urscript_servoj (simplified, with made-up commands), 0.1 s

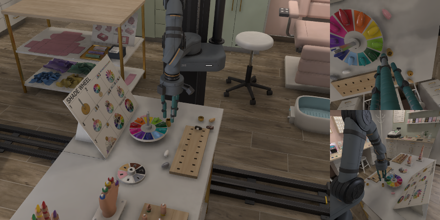R joints 31 -28 23 125 -10 36 65, 494 -97 74, 0 -1 -100, -97 -24 0, 38. Torso joints 703. Base. Camera 1769 -139 985, -82 1 -57, 1 100 1
servoj([0.5339, -0.4851, 0.4095, 2.1817, -0.1815, 0.6335, 1.1293])
rq_move(179)
set_torso([0.703])
set_base([0.000, 0.000, 0.0000])

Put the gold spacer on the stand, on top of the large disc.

servoj([0.5683, -0.4981, 0.4274, 2.2845, -0.1298, 0.5023, 1.1283])
set_base([0.000, 0.000, -0.0001])
